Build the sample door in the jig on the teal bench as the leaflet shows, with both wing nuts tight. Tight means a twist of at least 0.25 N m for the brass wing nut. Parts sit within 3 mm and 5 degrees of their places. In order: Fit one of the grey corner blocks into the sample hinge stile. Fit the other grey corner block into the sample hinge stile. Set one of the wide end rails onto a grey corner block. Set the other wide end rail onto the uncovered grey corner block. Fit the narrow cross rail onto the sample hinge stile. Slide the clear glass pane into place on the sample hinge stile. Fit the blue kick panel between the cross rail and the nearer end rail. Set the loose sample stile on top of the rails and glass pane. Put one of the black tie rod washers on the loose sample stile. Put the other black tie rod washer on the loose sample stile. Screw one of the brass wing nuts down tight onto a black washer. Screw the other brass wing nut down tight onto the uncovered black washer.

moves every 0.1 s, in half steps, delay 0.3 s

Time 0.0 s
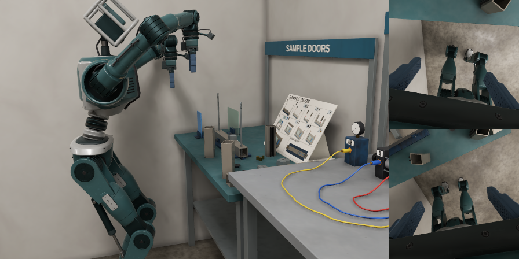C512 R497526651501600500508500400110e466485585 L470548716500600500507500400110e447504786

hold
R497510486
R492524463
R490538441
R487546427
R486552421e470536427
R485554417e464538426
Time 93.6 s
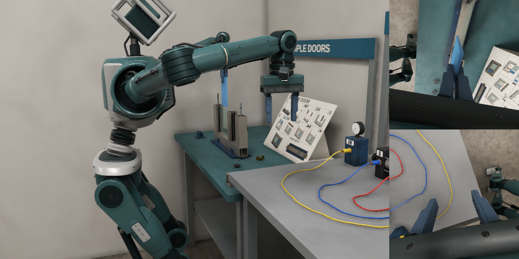C512 R559554509500600499400500493059e491511481 L536547720499600500597501524005e466517734

L524500448
L515500472
L508500488
hold
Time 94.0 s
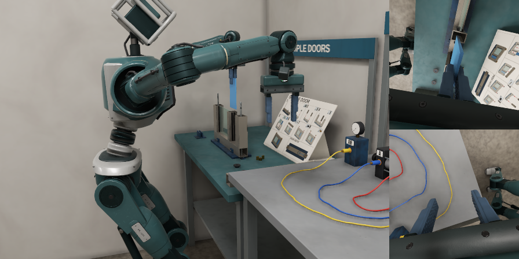C512 R559554509500600499400500493059e491511481 L544547703499600500597501524005e477511728

hold
hold
L498512502
L498524502502500500500
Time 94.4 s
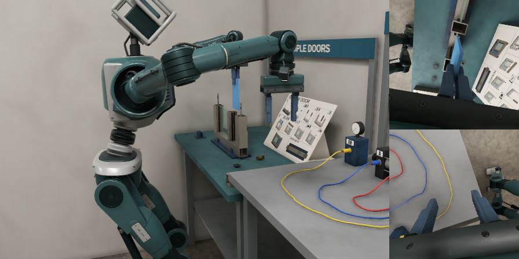C512 R559554509500600499400500493059e491511481 L546547698499600500597501524005e480510727

L500526502
L500520500
L500516500
L500514500
L500508502
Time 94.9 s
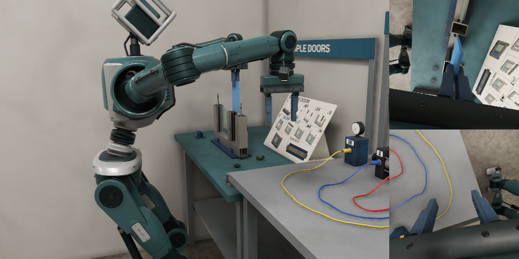C512 R559554509500600499400500493059e491511481 L546551698500600501597500524005e480512728

hold
L500500500
hold
L500502500
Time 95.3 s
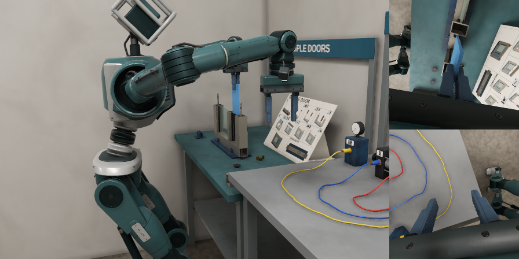C512 R559554509500600499400500493059e491511481 L546554698500600501597500524005e479513728

L500510500
L500524500
L500534500
L500542500
L500550500
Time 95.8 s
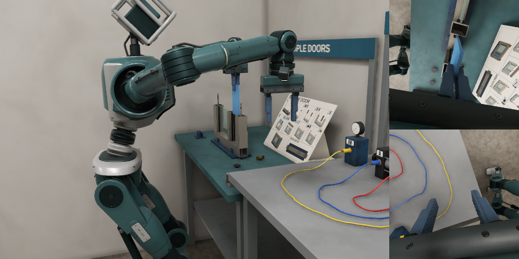C512 R559554509500600499400500493059e491511481 L546555698500600501597500524005e479513728

L500558500
L500562500e495514505
L500562500e495514505
L500560500e500512502
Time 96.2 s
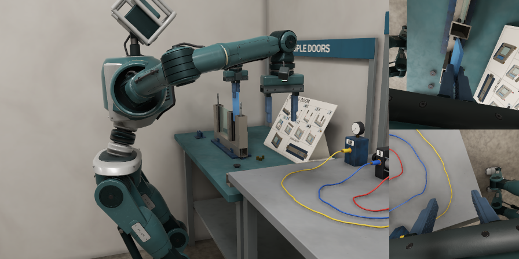C512 R559554509500600499400500493059e491511481 L546565698500600501597500524005e479516729

L500562500
L500558500
L500552500
L500538500
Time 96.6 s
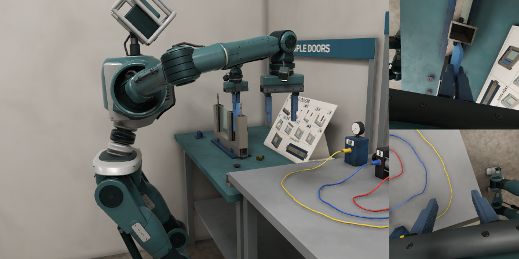C512 R559554509500600499400500493059e491510481 L546578698499600500597500524005e479520730

L500524500
L500514500
L500512500
hold
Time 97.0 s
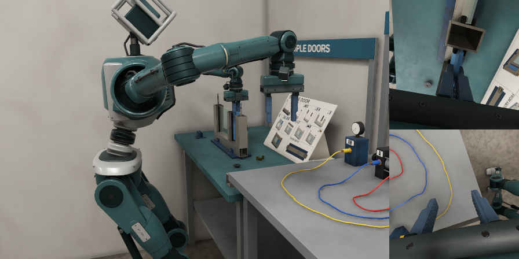C512 R559554509500600499400500493059e491511481 L546588698499600500597500524005e480523730

hold
hold
L500500500500500500536
hold
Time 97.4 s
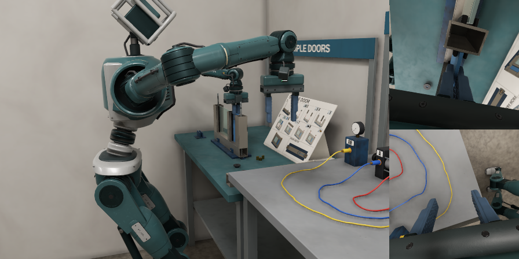C512 R559554509500600499400500493059e491511481 L546590698500600500597500524005e480524730

hold
hold
hold
hold
hold
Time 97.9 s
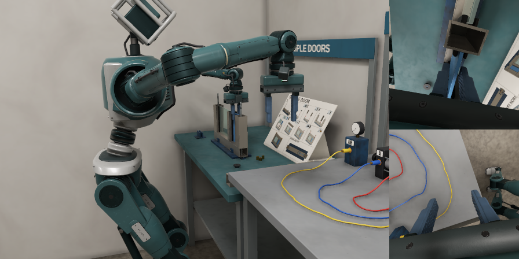C512 R559554509500600499400500493059e491511481 L546590698500600500597500524022e480524730

hold
L500482500
L500452500
L487428495500492500500
